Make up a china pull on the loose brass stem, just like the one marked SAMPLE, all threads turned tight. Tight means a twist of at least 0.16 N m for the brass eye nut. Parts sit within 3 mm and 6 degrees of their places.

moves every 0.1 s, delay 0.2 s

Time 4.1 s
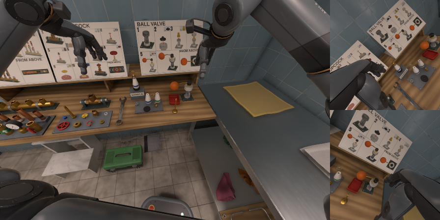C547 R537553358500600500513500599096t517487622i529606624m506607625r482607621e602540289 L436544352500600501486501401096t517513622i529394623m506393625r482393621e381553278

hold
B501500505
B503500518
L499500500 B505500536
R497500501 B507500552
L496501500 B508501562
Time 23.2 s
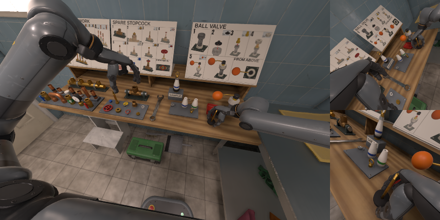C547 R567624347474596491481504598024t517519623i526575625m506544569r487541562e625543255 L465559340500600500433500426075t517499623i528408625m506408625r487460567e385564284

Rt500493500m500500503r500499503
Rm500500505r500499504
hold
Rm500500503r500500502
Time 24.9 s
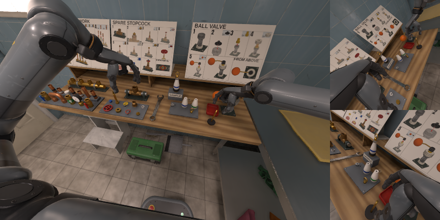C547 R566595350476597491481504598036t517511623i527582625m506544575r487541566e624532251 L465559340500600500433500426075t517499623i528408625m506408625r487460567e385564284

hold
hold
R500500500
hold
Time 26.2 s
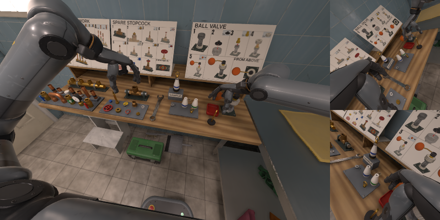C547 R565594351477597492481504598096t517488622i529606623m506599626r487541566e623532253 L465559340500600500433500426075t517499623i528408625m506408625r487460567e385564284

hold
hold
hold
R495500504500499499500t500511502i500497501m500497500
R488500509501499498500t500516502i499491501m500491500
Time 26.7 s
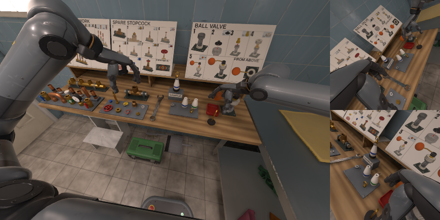C547 R565594351477597492481504598096t517487622i529606623m506607625r487541566e623532253 L465559340500600500433500426075t517499623i528408625m506408625r487460567e385564284

R476501518502499496500t500518501i499489501m500488500
R466501525502498493500t500514500i499488500m500488500e485503539
R457501532503497491500t500513500i499488500m500488500e478502547
R452502536504497491500t500510500i499488500m500488500e471505551
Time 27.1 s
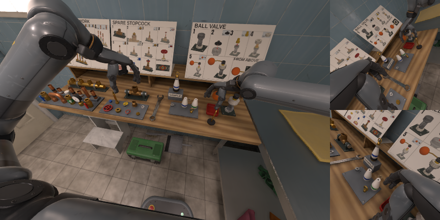C547 R555594359483598493479503598072t517506623i528594625m506595625r487541566e619534264 L465559340500600500433500426075t517499623i528408625m506408625r487460567e385564284

R453503535504498491500t500508500i499488500m500488500e467507548
R457505532504498492500i499489500m500488500e465506542
R468512524504498494500t500504500i500501500m500501500e471508531
R479517516503499496500t499499500i500499500m500499500e480509520
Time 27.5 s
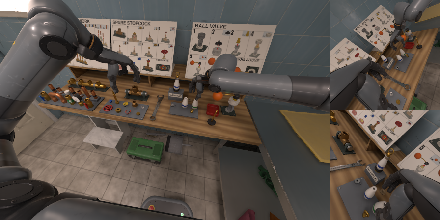C547 R535596374496600497475502597046t517517623i526579625m506580625r487541566e605536285 L465559340500600500433500426075t517499623i528408625m506408625r487460567e385564284

R492517507i500499500m500499500
R498512502t500501500i500495500m500495500r500500499
R501506500501500500500t500501500i500498500m500498500r500500501
R500502500t500502500i500499500m500499500
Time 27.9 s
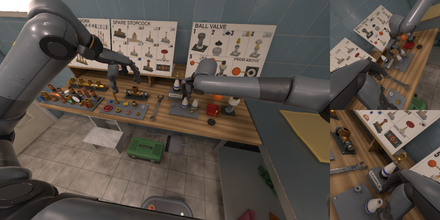C547 R530603378500600500475500597045t517517623i526577625m506578625r487541566e600540291 L465559340500600500433500426075t517499623i528408625m506408625r487460567e385564284

Rt500504500i500498500m500498500r500500499
Rt500501500i500499500m500499500r500499500
R500501500t500499500m500499500
R501506500r500500501
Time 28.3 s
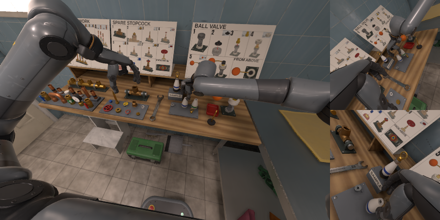C547 R529603378500600500474500597040t517520623i526575625m506576625r487540566e600540291 L465559340500600500433500426075t517499623i528408625m506408625r487460567e385564284

R502511501t500499500
R502517501
R502520501
R501518501
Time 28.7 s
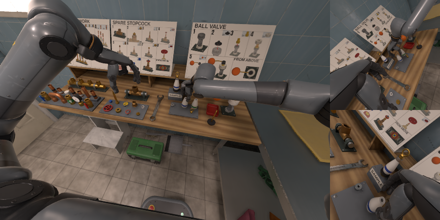C547 R530608379500600500475500597041t517518623i526575625m506576625r487540567e600542291 L465559340500600500433500426075t517499623i528408625m506408625r487460567e385564284

R500512500
R500509499
R500507500
R500504500
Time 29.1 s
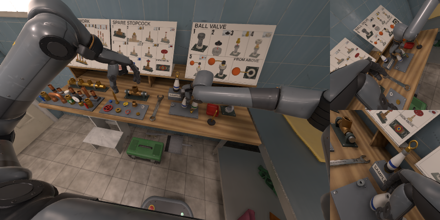C547 R530615379500600500475500597041t517518623i526575625m506576625r487540567e599546292 L465559340500600500433500426075t517499623i528408625m506408625r487460567e385564284

R500501500
hold
hold
Rt500503500i500497500m500497500
Rt500505500i499495500m500495500
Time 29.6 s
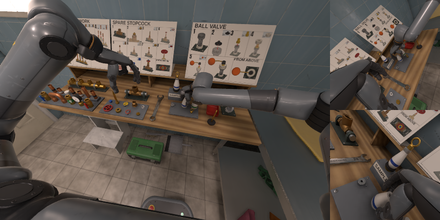C547 R530615379500600500475500597041t517518623i526575625m506576625r487540567e599547292 L465559340500600500433500426075t517499623i528408625m506408625r487460567e385564284

Ri499495500m500495500
Rt500504500i499495500m500495500
Rt500504500i499494500m500495500
Ri499494500m500495500
Rt500504500i500499500m500495500
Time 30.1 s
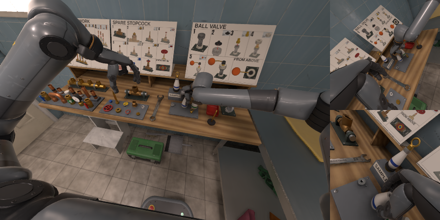C547 R530615379500600500475500597030t517523623i526569625m506570625r487540567e599547292 L465559340500600500433500426075t517499623i528408625m506408625r487460567e385564284

Rt500499500m500495500
Rt500502499i500496499m500499499
Rt501507499i499493499m500498499r500500498
Rt501507499i500495499m500499499r500500497
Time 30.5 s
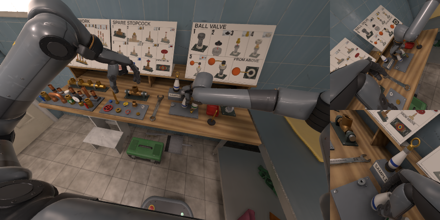C547 R530615379500600500475500597027t517523624i525567625m506565625r487540567e599547292 L465559340500600500433500426075t517499623i528408625m506408625r487460567e385564284

R500494500t501507499m500498499r500500497
R500487500r500500497e500490499
R500476500t500508499r500500497
R500466499i500495499m500498499r500500497
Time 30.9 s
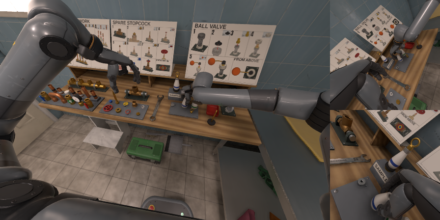C547 R530614379500600500475500597025t517524624i525566625m506565624r487540564e599545292 L465559340500600500433500426075t517499623i528408625m506408625r487460567e385564284

R503454496500499500500t501509498m500497499r500500497
R508447492500498500500i500494499r500500497e508473488
R519450484499496500500m500496499
R529460474499493500500r500501498
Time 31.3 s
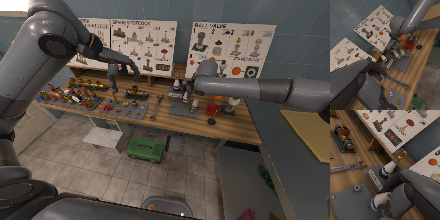C547 R531597378500600500474500596024t516525624i525566625m506566624r487540560e602535288 L465559340500600500433500426075t517499623i528408625m506408625r487460567e385564284

R538475466499491501500
R544488461499490501500
R545498461499490500500t501509498r500501499
R541501464499491500500
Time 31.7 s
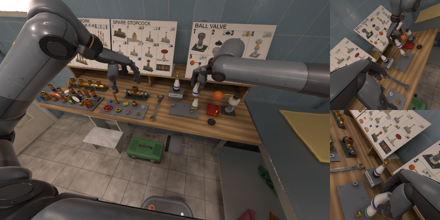C547 R545582366500600500463500593024t517525624i525566625m506565624r487541558e615530271 L465559340500600500433500426075t517499623i528408625m506408625r487460567e385564284

R533502471499493500500
R526502477499494500500
R518502485499495500500
R511501491
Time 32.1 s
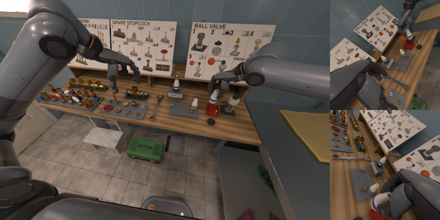C547 R562582352500600501452500588024t517525624i525566625m506565625r487542557e622529253 L465559340500600500433500426075t517499623i528408625m506408625r487460567e385564284

R505500496
hold
hold
R499505499
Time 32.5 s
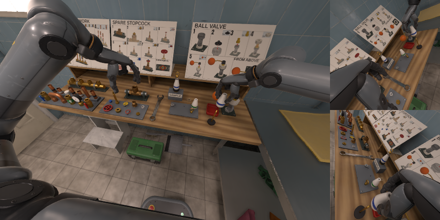C547 R566583348500600500449500586024t517525624i525566625m506565625r487542557e623529250 L465559340500600500433500426075t517499623i528408625m506408625r487460567e385564284

R498510498
R497513497
R497514498e500500500
R498512499
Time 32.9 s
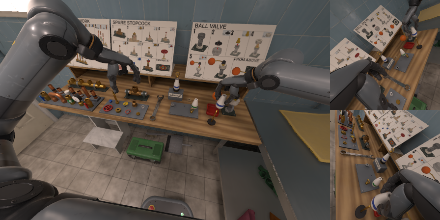C547 R565586348501600500449500586024t517525624i525566625m506565625r487542557e623530250 L465559340500600500433500426075t517499623i528408625m506408625r487460567e385564284

R499509499
R500510499
R501513500
R501522500
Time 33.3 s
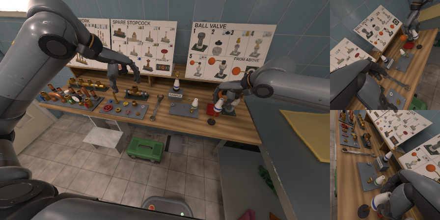C547 R565591347500600500449500586024t517525624i525566625m506565625r487542557e623530250 L465559340500600500433500426075t517499623i528408625m506408625r487460567e385564284

R501530500
R500532500
R500531500
R500524500
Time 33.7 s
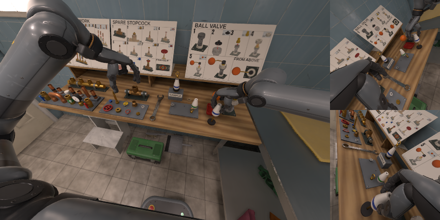C547 R565602347500600500449500586024t517525624i525566625m506565625r487542557e624534253 L465559340500600500433500426075t517499623i528408625m506408625r487460567e385564284

R500517499
R500511499
R500508500
R500504500
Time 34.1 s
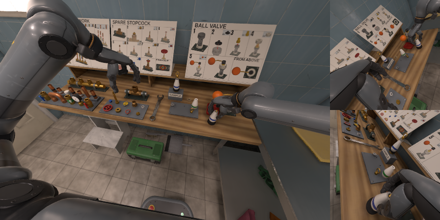C547 R565611347500600500449500586024t517525624i525566625m506565625r487542557e624537254 L465559340500600500433500426075t517499623i528408625m506408625r487460567e385564284

hold
hold
Rt501507499i500496499m500498500
Rt500502500i500499500m500499500
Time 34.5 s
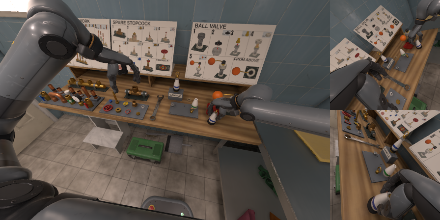C547 R565612347500600500449500586024t517525624i525566625m506565624r487542557e624538255 L465559340500600500433500426075t517499623i528408625m506408625r487460567e385564285

Rt500499500i500501500m500501500
Rt500499500i500501500
Rt500498500i500502500m500502500
Rt500498500i500503500m500503500
Rt500496500i501507500m500506500r500499501 L500500500
Rr500499505
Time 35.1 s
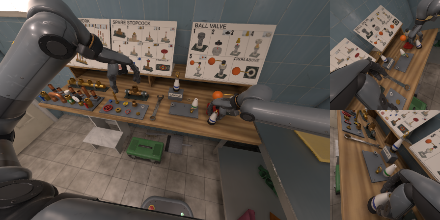C547 R565613347500600500449500586029t516522624i525568625m506567625r487542557e624538254 L465559340500600500433500426075t517499623i528408625m506408625r487460567e385564284

Rt501499500i500503499r500499505
Rt501501500r500499506
R500499500r500499505
R500494500t500501500
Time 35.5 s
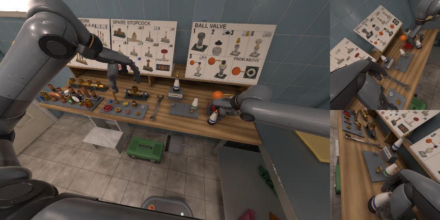C547 R565613347500600500449500586037t517519624i526573625m506572625r487541562e624538255 L465559340500600500433500426075t517499623i528408625m506408625r487460567e385564284

R500487500r500500502
R500476500r500500501
R499468500e499486494
R496466502
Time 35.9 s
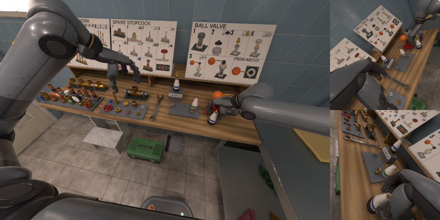C547 R565609347500600500449500586036t517520624i526573624m506572625r487540566e624536253 L465559340500600500433500426075t517499623i528408625m506408625r487460567e385564284

R491469505
R481480512500502500500
R470492519500504500500
R460499525500505500500
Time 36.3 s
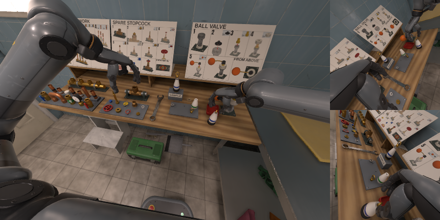C547 R562595349500600500450500586036t517521624i526573624m506572625r487540566e623532256 L465559340500600500433500426075t517499623i528408625m506408625r487460567e385564285

R454500529500505499500e479505546
R451501530501505499500e473503547
R450501530501505500500e468504546
R451501530501506500500
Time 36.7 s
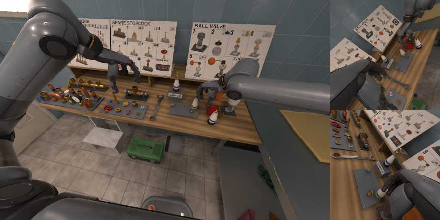C547 R544595360500600499456501590036t517521624i526573624m506572625r487540566e613534275 L465559340500600500433500426075t517499623i528408625m506408625r487460567e385564284

R452501529501506500500
R456504527501505500500
R461507524501504499500
R471513517502503500500e471507520
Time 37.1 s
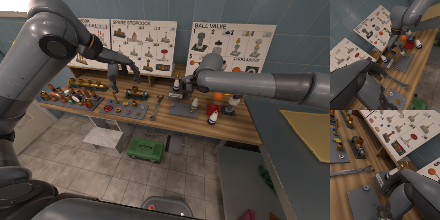C547 R522595373500600499464501593036t517521624i526573624m506572625r487540566e597537292 L465559340500600500433500426075t517499623i528408625m506408625r487460567e385564284

R482517511502502500500
R493515505
R499512501
hold
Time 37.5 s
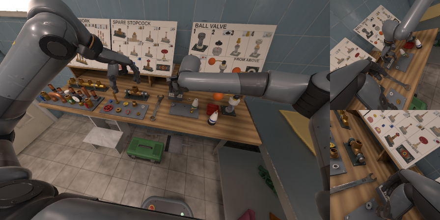C547 R511601380500600500468500595036t517521624i526573624m506572625r487540566e588541298 L465559340500600500433500426075t517499623i528408625m506408625r487460567e385564284

R500502500
hold
hold
R500505500t500503500i500498500m500498500
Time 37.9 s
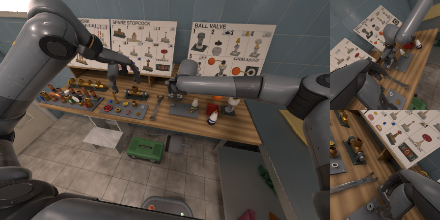C547 R511603380500600500468500595036t517521624i526573624m506572625r487540566e588542299 L465559340500600500433500426075t517499623i528408625m506408625r487460567e385564284

R501513500i500499500m500499500
R501523500t500507499i500497500m500497499r500500498
R501531501t500501500i500501500m500499500r500500501
R501531501t500504499i500498500m500498500r500501500
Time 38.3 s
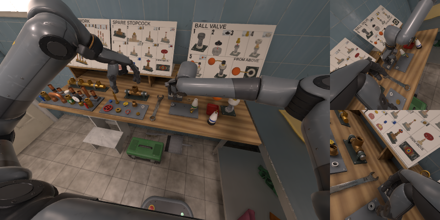C547 R511607380500600500468500595032t517523624i526572624m506571624r487540566e588545299 L465559340500600500433500426075t517499623i528408625m506408625r487460567e385564284

R500526500t500498500i500499500m500500501r500500501e497510502
R500518499e498507501
R501512500
R500510500
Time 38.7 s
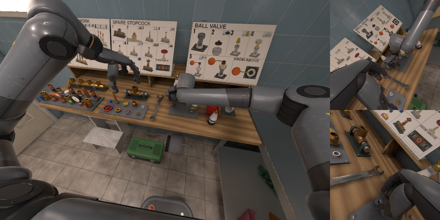C547 R511620380500600500468500595028t517525623i526570624m506570625r487540566e587550300 L465559340500600500433500426075t517499623i528408625m506408625r487460567e385564284

R500507500
R500504500
hold
hold
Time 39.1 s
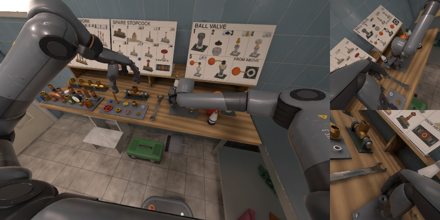C547 R511624380500600500468500595030t517524623i526570624m506570625r487540566e586552300 L465559340500600500433500426075t517499623i528408625m506408625r487460567e385564284

Rt500504500i500496500m500495500
hold
Ri500496500m500494500
Rt500504500i500496500m500494500
Rt500504500i500496500m500494500
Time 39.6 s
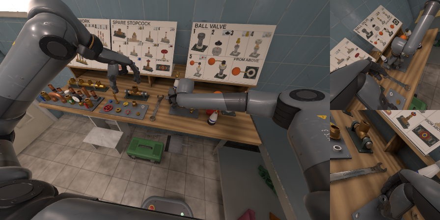C547 R511624380500600500468500595024t517526623i525567624m506566625r487540566e586552300 L465559340500600500433500426075t517499623i528408625m506408625r487460567e385564284

Rt500504500i500496500m500494500
Rt500502500i500496500m500499499
Rt500500499i500496500m500500499
Ri500495500
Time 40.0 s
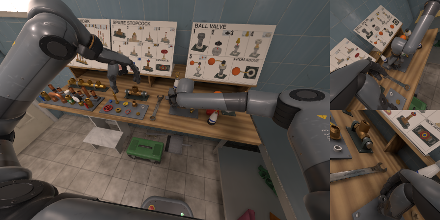C547 R511624380500600500468500595018t517527624i525562624m506560625r487540566e586552300 L465559340500600500433500426075t517499623i528408625m506408625r487460567e385564284

Rt500505499i500499499m500496499
Rt501508499r500500497
hold
R500498500i500499500r500500497
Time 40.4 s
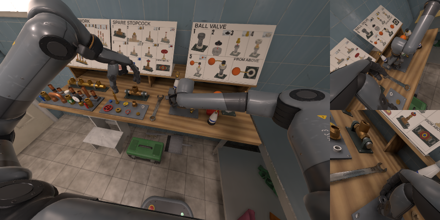C547 R511624380500600500468500595017t516527623i525560625m506560624r487540566e586552300 L465559340500600500433500426075t517499623i528408625m506408625r487460567e385564284

R500493500i500498500r500500497
R500485500t500505499
R500476500
R501465499i500497499m500496498r500501498
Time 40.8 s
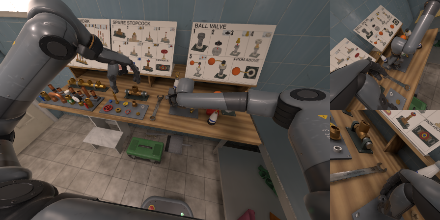C547 R511622380500600500468500595016t517529623i525562625m506560625r487540562e587551299 L465559340500600500433500426075t517499623i528408625m506408625r487460567e385564284

R503455498e505473496
R509451494499499500500
R519453488499498500500
R530463482499497500500
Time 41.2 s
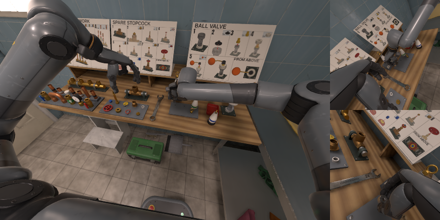C547 R512605379500600501468499595016t517528623i525561624m506559624r487541560e590541297 L465559340500600500433500426075t517499623i528408625m506408625r487460567e385564284

R541475476499496500500
R548488472499495501500e540490463
R550496471499494501500e538492459
R550501470499494500500e534495457
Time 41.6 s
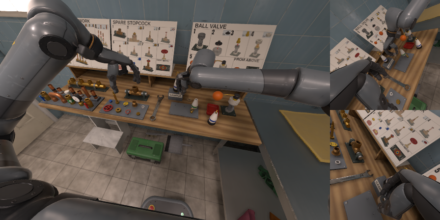C547 R527591371500600500463500593016t517528624i525561624m506559624r487541560e605534284 L465559340500600500433500426075t517499623i528408625m506408625r487460567e385564284

R550502470499495500500e531496454
R548502472499495500500e525496455
R545502474499495500500e519496458
R537503478499496501500e513497465
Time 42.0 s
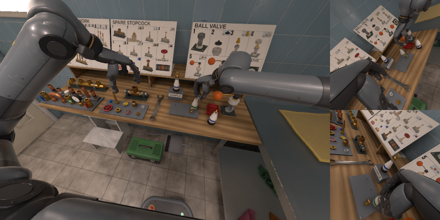C547 R549591358500600501455499589016t517528624i525561624m506559624r487541560e619532265 L465559340500600500433500426075t517499623i528408625m506408625r487460567e385564284

R529501483499497501500
R521501488499498500500
R514501492
R508500495500499500500
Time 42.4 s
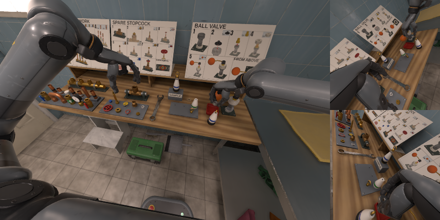C547 R564591349500600500450499587016t517528624i525561624m506559624r487541560e623531252 L465559340500600500433500426075t517499623i528408625m506408625r487460567e385564284

hold
hold
R500500500499500499500
hold
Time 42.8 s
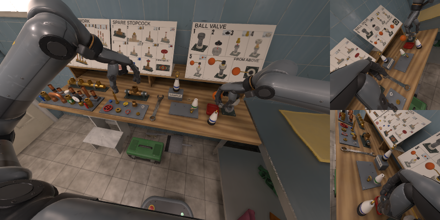C547 R567591348500600500449499586016t517528624i525561624m506559624r487541560e624531249 L465559340500600500433500426075t517499623i528408625m506408625r487460567e385564284

R499500500500500500500
R498503500
R497508499
R496512499
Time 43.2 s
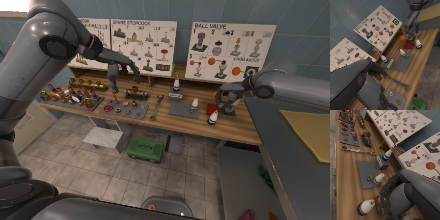C547 R567592348500600500449500586016t517528624i525561624m506559624r487541560e624531250 L465559340500600500433500426075t517499623i528408625m506408625r487460567e385564284

R496513500
R498512500
R499511500
R500510500
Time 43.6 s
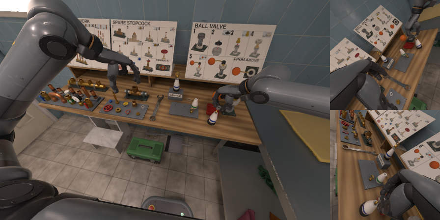C547 R565597347500600500449500586016t517528624i525561624m506559624r487541560e624532251 L465559340500600500433500426075t517499623i528408625m506408625r487460567e385564284

R500510500
R500509500
R500509500
R500506500
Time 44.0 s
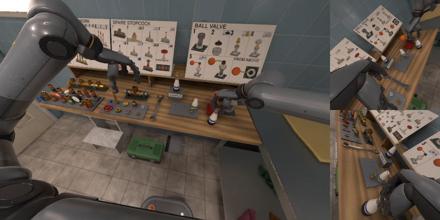C547 R565601348500600500449500586016t517528624i525561624m506559624r487541560e624534252 L465559340500600500433500426075t517499623i528408625m506408625r487460567e385564284

hold
hold
R501501500t500504499i500499499m500497499
Rt500501500i500499500m500499500
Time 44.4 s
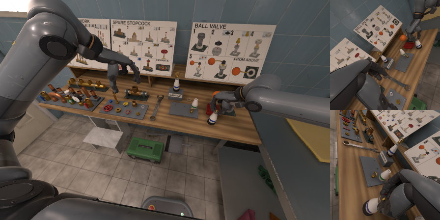C547 R565603348500600500449500586016t517528624i525561624m506559624r487541560e624534253 L465559340500600500433500426075t517499623i528408625m506408625r487460567e385564284

R500501500t500499500i500501500m500501500
Rt500499500i500501500m500502500
Rt500498500i500502500m500502500
Rt500498500i500503500m500503500
Rt500495500i501506500m500507500r500500501
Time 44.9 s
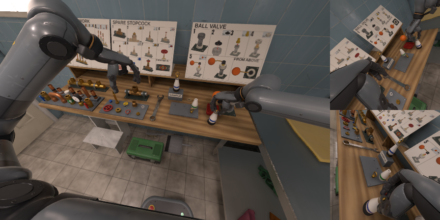C547 R565603348500600500449500586019t516526624i525562624m506561624r487541560e624534253 L465559340500600500433500426075t517499623i528408625m506408625r487460567e385564284

Rt500497500i501506500m500508500r500499504
Rt500499500r500499505
Rr500500505
R500499500r500500503
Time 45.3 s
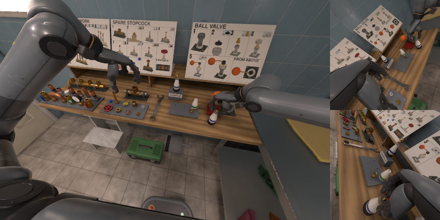C547 R565603348500600500449500586030t516523624i526569624m506569624r487540563e624534253 L465559340500600500433500426075t517499623i528408625m506408625r487460567e385564284

R500493500
R499486500t500501500r500500501
R494480504502499498500
R486479509504498496500
